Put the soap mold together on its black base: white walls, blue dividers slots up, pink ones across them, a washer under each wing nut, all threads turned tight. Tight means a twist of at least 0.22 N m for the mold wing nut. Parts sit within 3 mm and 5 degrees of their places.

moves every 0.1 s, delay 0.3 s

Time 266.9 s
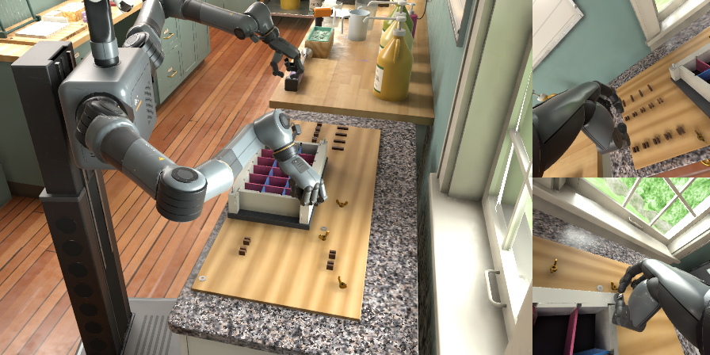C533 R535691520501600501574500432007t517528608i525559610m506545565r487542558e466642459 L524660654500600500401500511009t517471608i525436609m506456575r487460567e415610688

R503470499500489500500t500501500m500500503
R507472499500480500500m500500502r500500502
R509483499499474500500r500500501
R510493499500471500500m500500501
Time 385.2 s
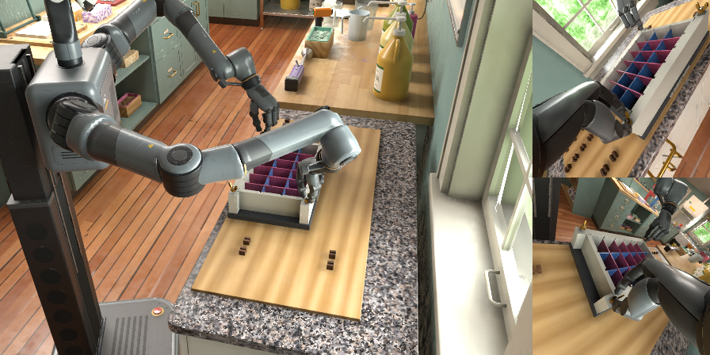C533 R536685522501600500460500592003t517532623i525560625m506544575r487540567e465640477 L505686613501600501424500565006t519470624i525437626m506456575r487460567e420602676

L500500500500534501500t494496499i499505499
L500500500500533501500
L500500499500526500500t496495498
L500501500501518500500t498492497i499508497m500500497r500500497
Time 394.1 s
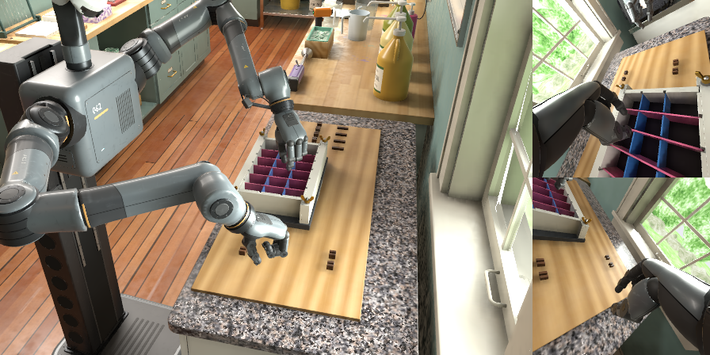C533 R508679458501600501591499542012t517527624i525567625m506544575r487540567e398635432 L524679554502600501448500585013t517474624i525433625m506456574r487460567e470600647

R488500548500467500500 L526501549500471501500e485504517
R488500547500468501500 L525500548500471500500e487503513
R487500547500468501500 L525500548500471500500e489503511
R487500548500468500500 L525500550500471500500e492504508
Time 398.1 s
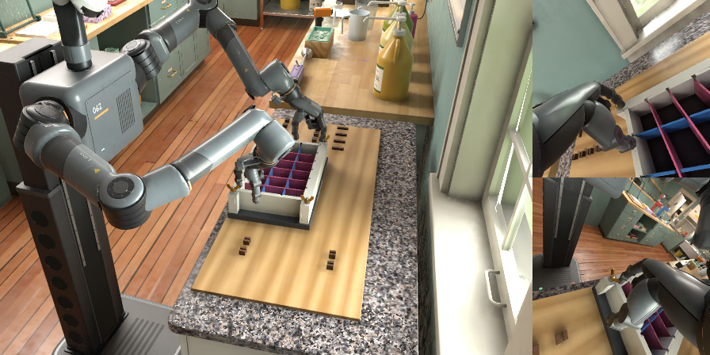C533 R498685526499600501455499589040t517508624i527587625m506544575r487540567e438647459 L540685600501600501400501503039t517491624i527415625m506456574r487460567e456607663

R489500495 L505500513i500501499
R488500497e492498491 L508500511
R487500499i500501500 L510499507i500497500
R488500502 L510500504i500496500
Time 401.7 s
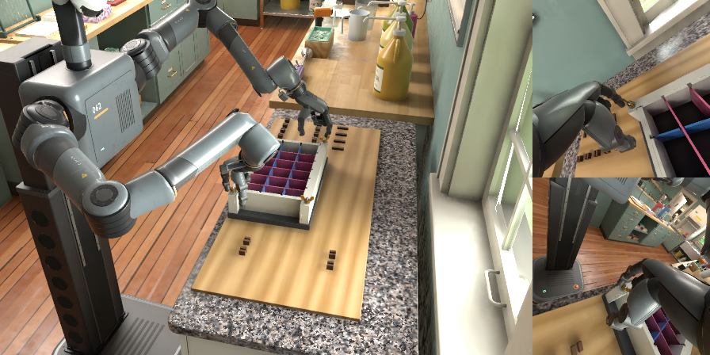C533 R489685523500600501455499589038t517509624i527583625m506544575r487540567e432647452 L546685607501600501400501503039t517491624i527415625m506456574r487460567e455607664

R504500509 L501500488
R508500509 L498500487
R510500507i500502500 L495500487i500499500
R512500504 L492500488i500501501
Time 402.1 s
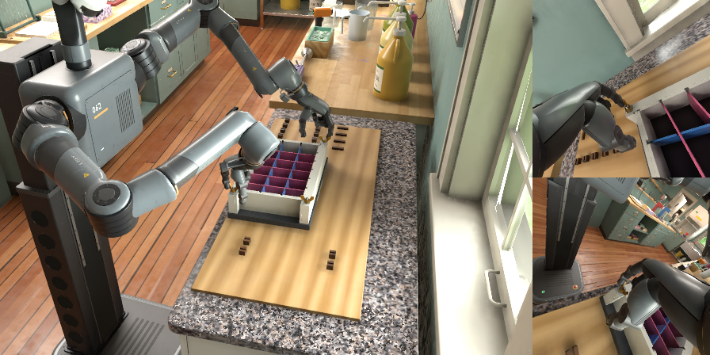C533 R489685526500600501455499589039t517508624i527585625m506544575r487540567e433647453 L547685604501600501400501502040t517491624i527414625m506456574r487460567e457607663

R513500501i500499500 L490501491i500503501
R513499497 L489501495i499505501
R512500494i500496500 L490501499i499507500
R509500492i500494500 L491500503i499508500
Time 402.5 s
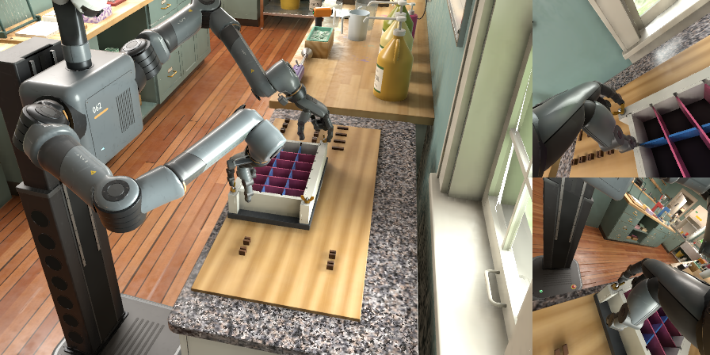C533 R493685528499600501455499589041t517508624i527589625m506544575r487540567e436647457 L545685600501600501400501502042t517491624i528410625m506456574r487460567e459607661

R506500491i499493500 L492500506
R502499490i499493500 L494500510i499507500
R497499490i499493500 L496500512
R493500491 L500500513i500505499
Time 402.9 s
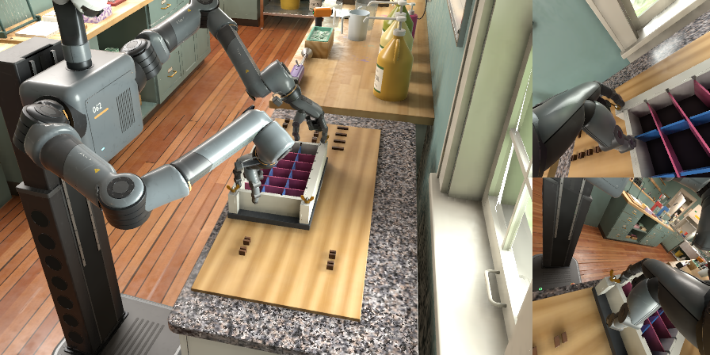C533 R497685526499600501455499589041t517508624i527589625m506544575r487540567e438647459 L541685600501600501400501503040t517491624i527414625m506456574r487460567e457607663

R491500493i500496500 L503500513
R489501495 L506500513
R487501497 L508500511i500498500
R487500500i500500501 L510500507
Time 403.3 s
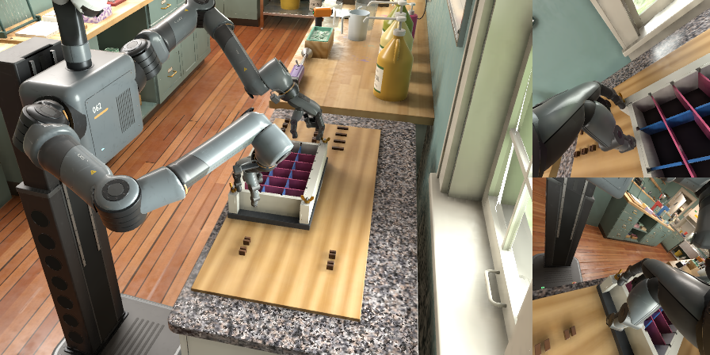C533 R496685522500600501456499590038t517508624i527582625m506544575r487540567e436646457 L540685604501600501400501503037t517491624i527420625m506456574r487460567e454608666

R487500503i500502501 L511500502i500495501e506497495
R490500505i500504501 L510500498i500495501e508495493
R493500508i501505500 L509500495i501494501
R497500509i501505500 L507500492i501494500
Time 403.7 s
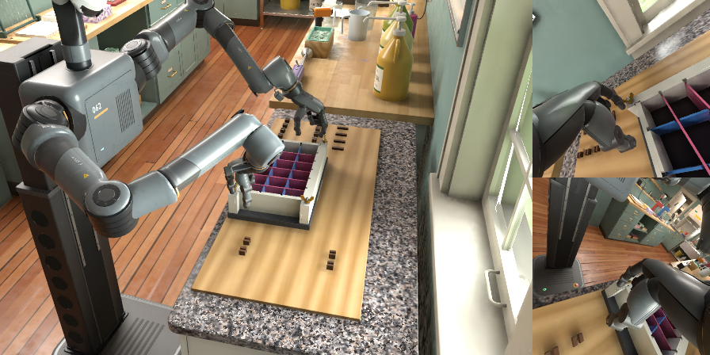C533 R491685521500600501456499590036t517509624i526579625m506544575r487540567e433647453 L543685608501600501400501503036t517491624i526421624m506456574r487460567e453608666

R500500511i501506499 L505500490i501494500
R504500510i501506499 L501500488i501494500
R508500509i501506499e508497507 L498500486
R511500507i501505500e508496507 L495500485i500496499
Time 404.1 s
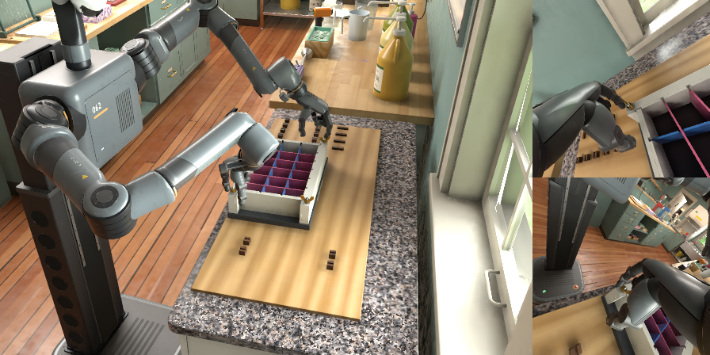C533 R489685524500600501455499589037t517509624i527580625m506544575r487540567e432648453 L546685606501600501400501503038t517491624i527418625m506456574r487460567e456607663

R512500505 L493500486
R513500502i500502500 L491500490i500502500
R514500498 L490500494i500504500
R512500495i500497500 L489500498i499506500
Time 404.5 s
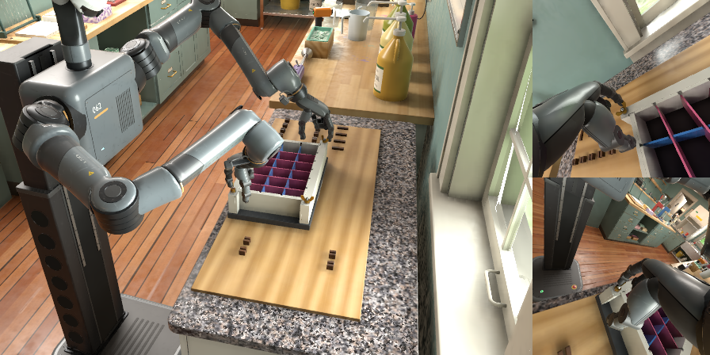C533 R491686528499600501455499589040t517509624i527587625m506544575r487540567e435647456 L546685601501600501400501502042t517491624i527411625m506456574r487460567e459606661

R510500493i500495501 L490501501i499507500
R506500491i499493501 L492501505i499507500
R502500490i499492501 L493500509i499507501
R498500490i499492500 L496500512i499507501
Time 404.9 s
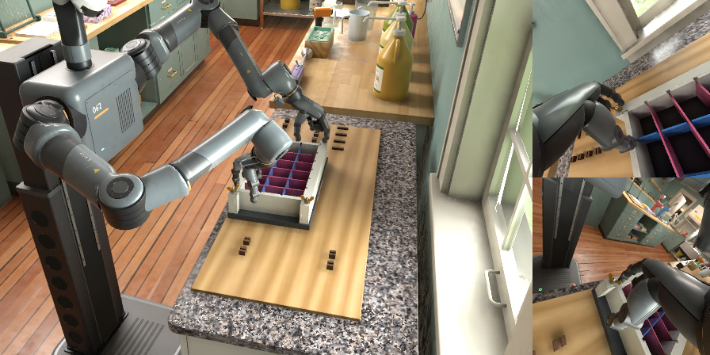C533 R496686527499600501455499589042t517508624i528590624m506544575r487540567e438647459 L542686599501600501400501503041t517491624i527411624m506456574r487460567e458607662

R495500491i499493500 L499500514i499506500
R491500492 L502500514i500505500
R488500494i500496500 L505500513
R487500497 L508499510i500499500
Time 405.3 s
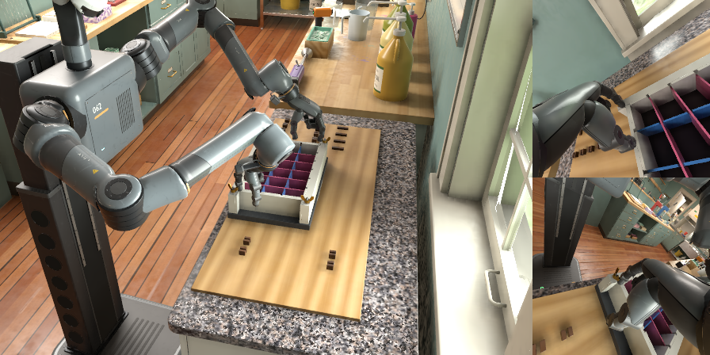C533 R497686523500600501455499590039t517508624i527585625m506544575r487540567e437646458 L540686603501600501400501503039t517491624i527417625m506456574r487460567e455607665

R487500500i500500499 L510499507
R488500502 L511500503i500496500
R490500504i501504500 L510500499i500495500
R493500507i501506500 L509500496i501494500
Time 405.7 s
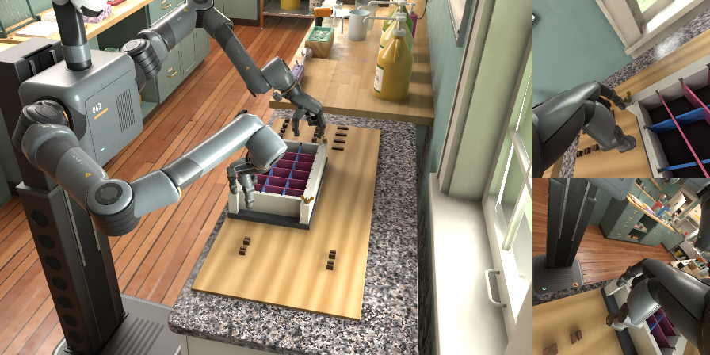C533 R493686521500600501456499590036t517509624i526579625m506544575r487540567e434647454 L542686608501600501400501503036t517491624i526422625m506456574r487460567e453608666

R496500509i501507501 L508500493i501493500
R499500511 L505501490i501492500
R503500511i501506500 L502501488e508496492
R503500506i501506500 L501500492i501494500
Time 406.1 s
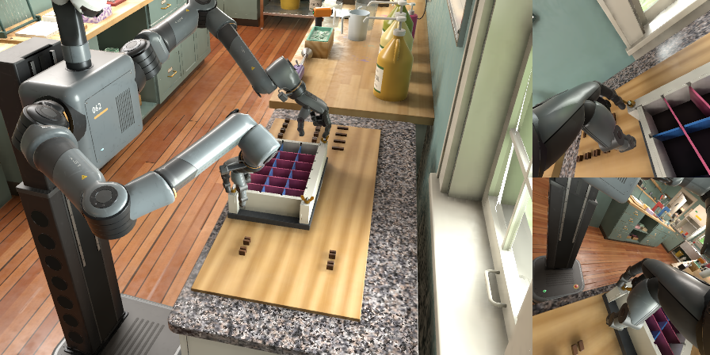C533 R489686523500600501455499589036t517509624i527580625m506544575r487540567e432648452 L546686607501600501400501503036t517491624i527420625m506456574r487460567e455608664

R501500498e499496498 L502499499
R499500496 L501499502
R499500498
Ri500498500 L499500501i500503500
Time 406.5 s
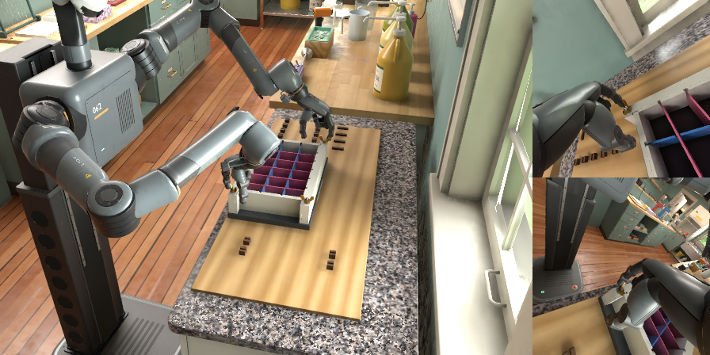C533 R489686526499600501455499589039t517509624i527585625m506544575r487540567e433648454 L547686604501600501400501502040t517491624i527413625m506456574r487460567e458606662

Ri500497500 Li500504500
Ri500497500
L500500500
hold
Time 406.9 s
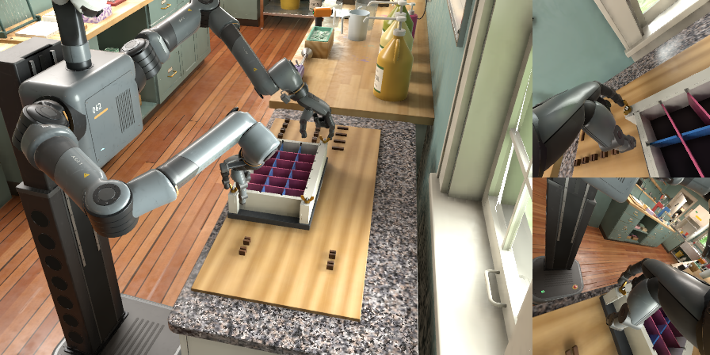C533 R489686525500600501455499589040t517508624i527587625m506544575r487540567e433647453 L547686605501600501400501503040t517491624i527414625m506456574r487460567e458606662

L499500497
L499500495
L499499494
L498499493
L497499492
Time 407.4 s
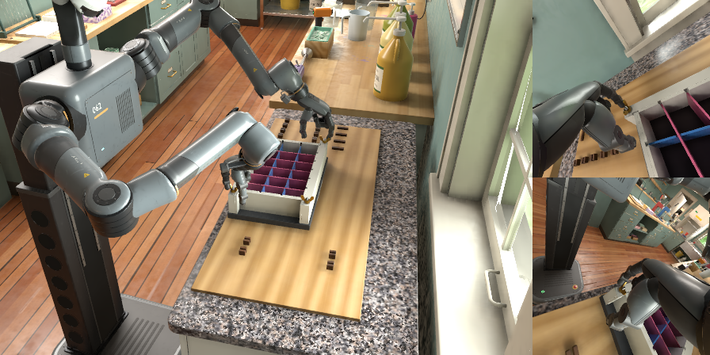C533 R489686525500600501455499589039t517508624i527584625m506544575r487540567e433647453 L547686604501600501400501503039t517491624i527416625m506456574r487460567e458606662

L496499492
L495499492
L494500492i500502500
L493500492i500504500
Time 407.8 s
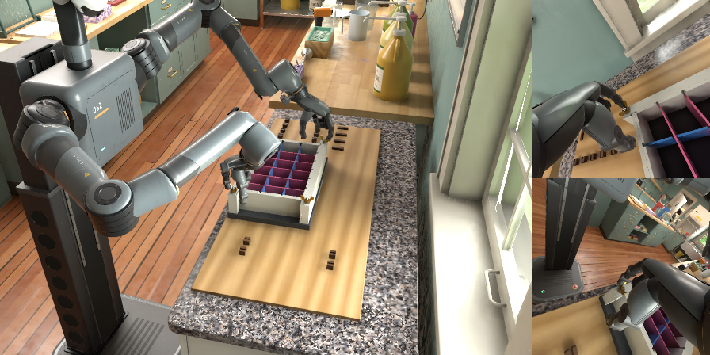C533 R489686526500600501455499589039t517508624i527584625m506544575r487540567e433647453 L547686603501600501400501502039t517491624i527415625m506456574r487460567e459606661

L500499500500500500500
Li499507501
L501499501i499507501
Li499505500
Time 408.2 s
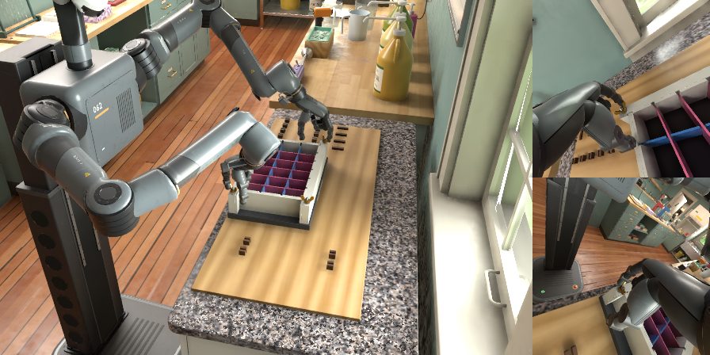C533 R489686526499600501455499589039t517508624i527584625m506544575r487540567e433647453 L545686601501600501400501502041t517491624i527411625m506456574r487460567e459606661

R500500501 L499500501
hold
L498497501
L498492500i500504500
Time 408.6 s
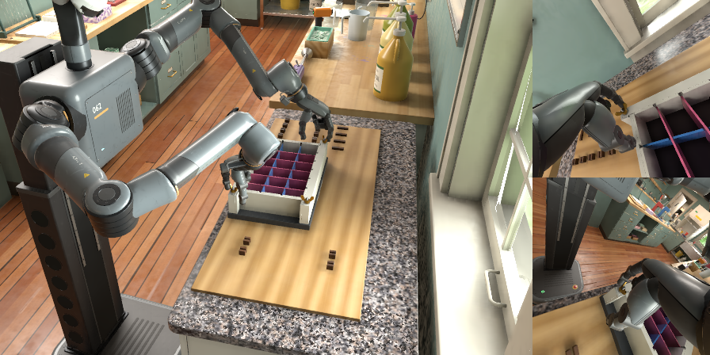C533 R489686525500600501455499589039t517508624i527584625m506544575r487540567e433647453 L546685602501600501400501501039t517491624i527416625m506456574r487460567e459606661

L498489500
L499489499
L500492499i500501500
Li500497500
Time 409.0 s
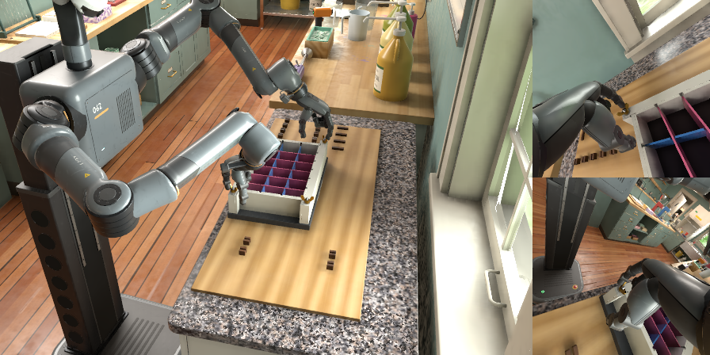C533 R489686525500600501455499589039t517508624i527584625m506544575r487540567e433647453 L546684602501600501400501501038t517491624i527418625m506456574r487460567e458606662

hold
hold
hold
R500499501 Li500499500
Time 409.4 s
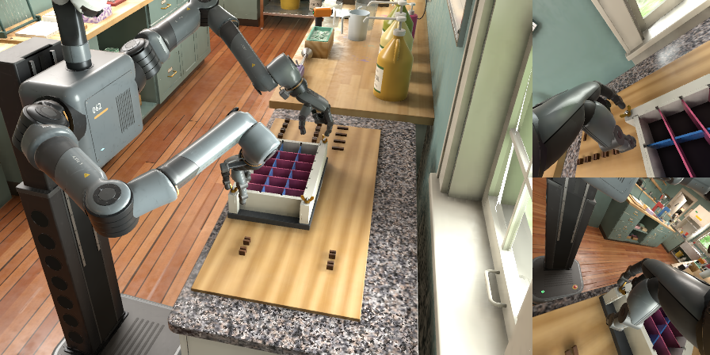C533 R489686525500600501455499589039t517508624i527584625m506544575r487540567e433647453 L546681602501600501400501502038t517491624i527418625m506456574r487460567e457606662

R501499503
R502499505
R503500504
R505500504
R506500503
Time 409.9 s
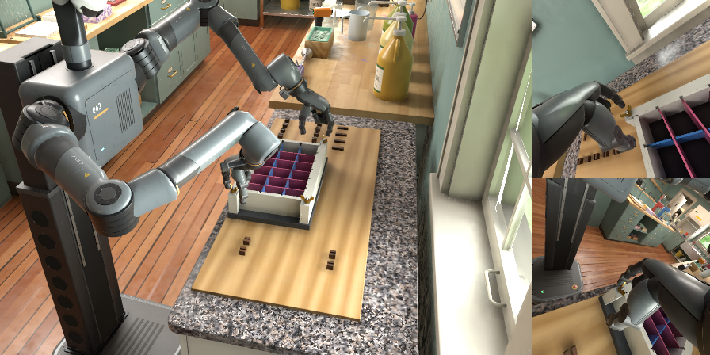C533 R489686526500600501455499589039t517508624i527584625m506544575r487540567e433647454 L546681602501600501400501502039t517491624i527416625m506456574r487460567e457606662

R507500503
R508499502
R501500500500500500500
R499500501
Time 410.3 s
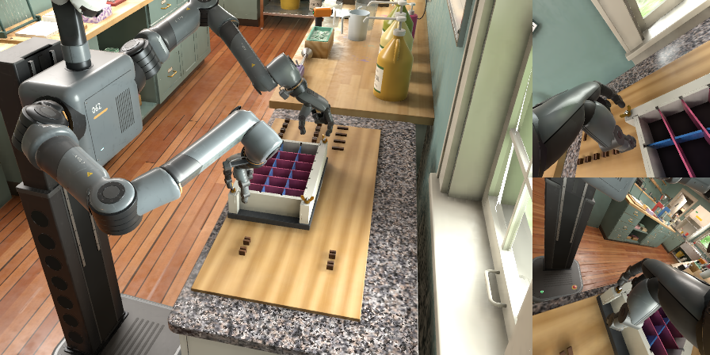C533 R490686527499600501455499589039t517508624i527584625m506544575r487540567e435647455 L546681602501600501400501502039t517491624i527416625m506456574r487460567e458606662

hold
hold
hold
Ri500499500
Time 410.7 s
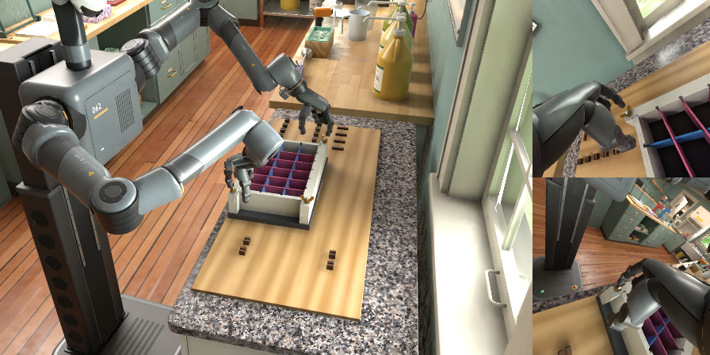C533 R491686528499600501454499589039t517508624i527585625m506544575r487540567e435647456 L546681602501600501400501502039t517491624i527416625m506456574r487460567e458606662

hold
R500496500500501499500
R500491500
R500488500i500498499
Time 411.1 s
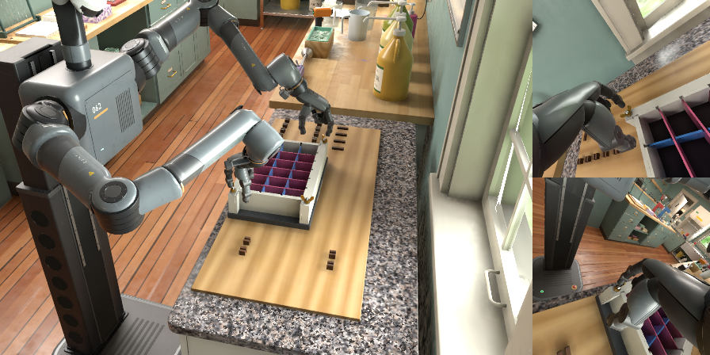C533 R491686528499600501454499589039t517508624i527585625m506544575r487540567e435647456 L546681602501600501400501502039t517491624i527416625m506456574r487460567e457606662

R500490501
R500494501
Ri500501501
Ri500501501
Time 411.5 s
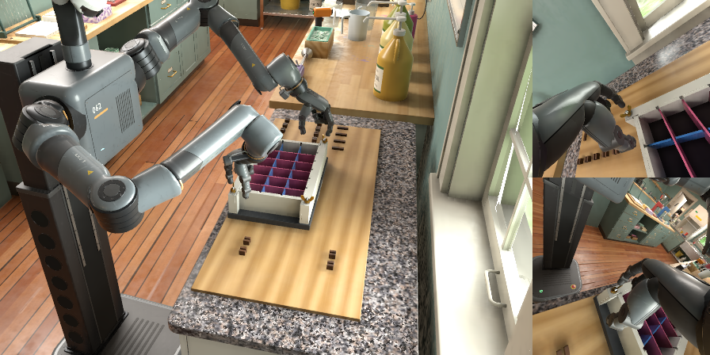C533 R491682528500600501455499589038t517509624i527583625m506544575r487540567e435646455 L546681602501600501400501502039t517491624i527416625m506456574r487460567e457606662

hold
hold
R497500504500497500500t500502500i500497500 L505500499500501500500t500498500i500503500
R495500507500493500500t500508500i499491500 L510500499t500492500i499509500
R494501509500492500500t500511500i499488500 L512501499500502500500t500490500i499512500
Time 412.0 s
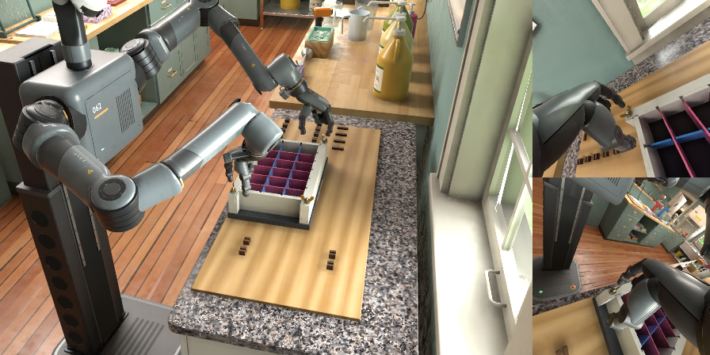C533 R491681528500600501455499589038t517509624i527584625m506544575r487540567e435645455 L546681602501600501400501502039t517491624i527416625m506456574r487460567e457606662

R494503508499493500500t500510500i499488500 L512503499499502500500t500491500i499512500
R494505508499493500500t500508500i499487500 L511505499t500492500i499513500
R494507507500494500500t500508500i499489500 L509507499500501500500t500492500i499512500
R496508504500497500500t500509500i500493500 L506507499500501500500t500490500i499507500
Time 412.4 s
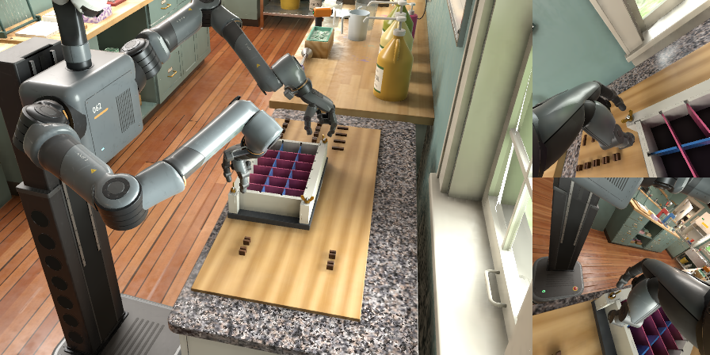C533 R489681531500600501448499585025t517517624i526574625m506544575r487540567e437646457 L550681602501600501400501504026t517484624i526426625m506456574r487460567e459605660

R499507501i500498499 L502507499t500495499i500503499
R500505500t500507498i499490497m500500499r500500499 L500505500t500492498i499510497m500500499r500500499
R499503500t500501500i500499500m500500499r500500501 Lt500499500i500501500m500500501r500500501
Rt500501500m500501500r500500501 Lt500498501r500500501
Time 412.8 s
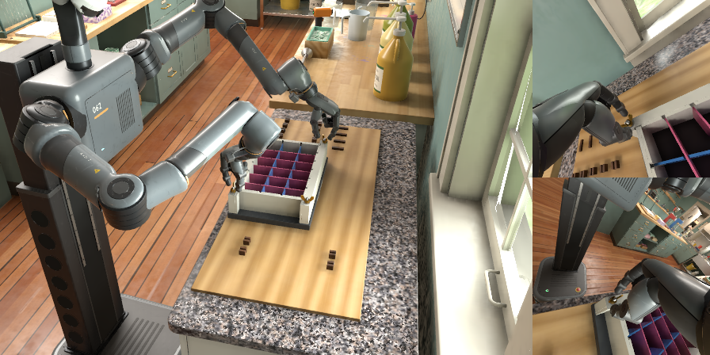C533 R487684533500600500442500581010t517527624i525562625m506544575r487540567e438647459 L553684601501600500400501505010t517474624i525438625m506456574r487460567e462606658

R500500500t501509498i500494498m500500499r500500499 L499500500t500498501m500500501
Rt500501500i500501500m500500501r500500499 Lt501493498i500507497m500500499r500500498
R500500500t500502499i500498499m500499500 Lt500498500i500499500m500501500r500500499
Rt499497501i500505501m500500501r500500501
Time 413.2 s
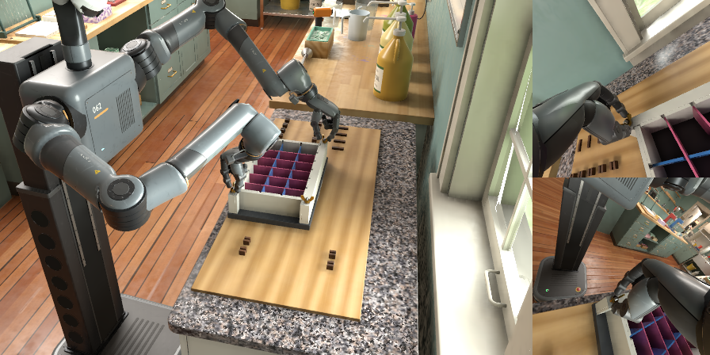C533 R487685533500600500442500581005t517530623i525560625m506544575r487540567e438648459 L553685601501600500400501505006t517470624i525440625m506456575r487460567e463607658

L500500500r500500501
hold
Lm500499500
hold
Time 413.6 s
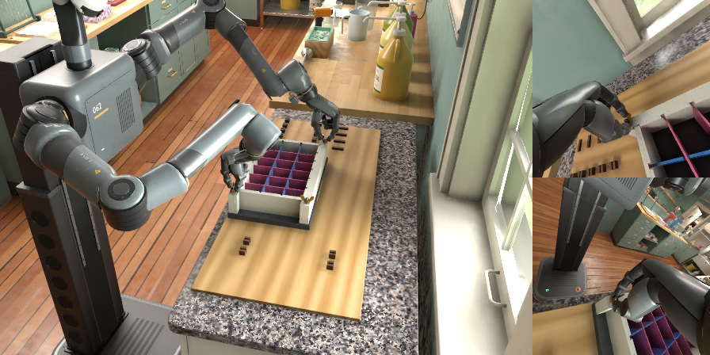C533 R487686533500600500442500581002t517532623i525559624m506544575r487540567e438648459 L553685601501600500400501505003t517468624i525440625m506457575r487460566e463607658

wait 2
L500500500500507500500
L500500500500520500500
L500500500500530500500
L501499501500533500500
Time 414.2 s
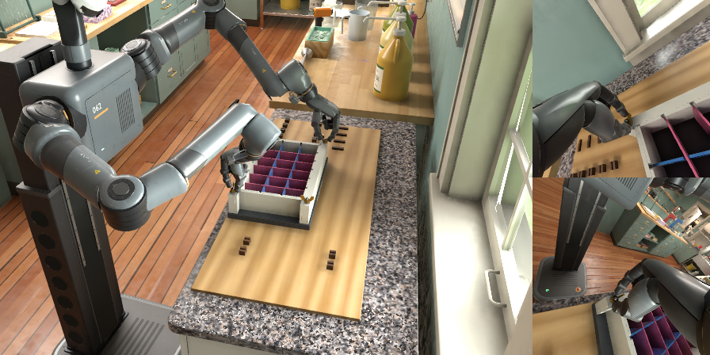C533 R487686533500600500442500581004t517532623i525561624m506544575r487540567e438648459 L553685601501600500400501507004t517468624i525439625m506456575r487460567e463607658

L501499501500533500500
L501499500501533500500i500501500
L501500499501533500500i500502499
L500500499501533500500t498499499i500503499
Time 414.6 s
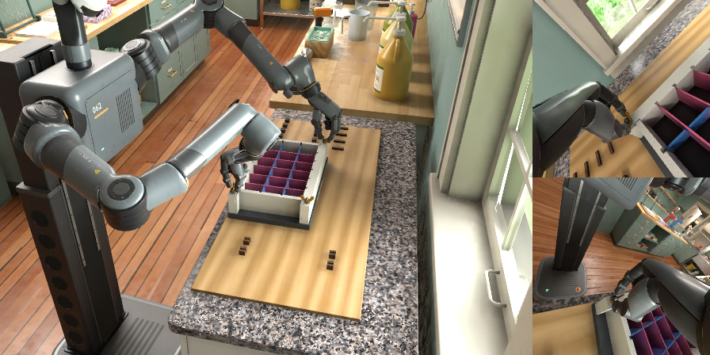C533 R487685533500600500442500581004t517532623i525561624m506544575r487540567e438648459 L554686602501600500412501547005t518468624i525438625m506456575r487460567e461606659

L500500500500534500500t497498499
L500500499500535501500i500504499
L499500499501534501500
L499501499501534501500t496497499i500505499
